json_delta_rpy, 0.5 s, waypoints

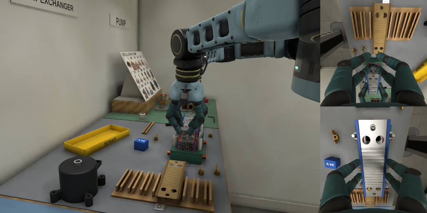R 454 -34 120, 0 0 -100, -100 1 0, 52, tips 19 -34 131, 19 34 131, -19 34 131, -19 -34 131. L 457 168 166, 0 -18 -98, 100 -1 0, 12, tips 18 14 131, 19 -14 131, -19 -14 131, -19 14 131. Base. Camera 420 773 374, 17 -95 -25, -98 -18 3

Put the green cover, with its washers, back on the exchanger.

{"right": {"position": {"x": -0.1, "y": -2.6, "z": -17.9}, "rotation": {"roll": 0.1, "pitch": 0.0, "yaw": 0.0}, "grip": 0.33, "thumb": {"thumb_x": 0.0, "thumb_y": 12.5, "thumb_z": -1.8}, "index": {"index_x": 0.0, "index_y": -19.8, "index_z": -3.9}, "middle": {"middle_x": 0.0, "middle_y": -20.0, "middle_z": -4.3}, "ring": {"ring_x": 0.0, "ring_y": 20.8, "ring_z": -4.3}}, "left": {"position": {"x": 0.1, "y": -0.3, "z": -0.2}, "rotation": {"roll": -0.5, "pitch": -0.2, "yaw": 0.2}, "grip": 0.33, "thumb": {"thumb_x": 0.0, "thumb_y": 12.0, "thumb_z": 0.0}, "index": {"index_x": 0.0, "index_y": -13.0, "index_z": 0.0}, "middle": {"middle_x": 0.0, "middle_y": -12.0, "middle_z": 0.0}, "ring": {"ring_x": 0.0, "ring_y": 13.0, "ring_z": 0.0}}, "base": {"forward": -0.3, "left": 0.4, "turn_left": 0.0}}
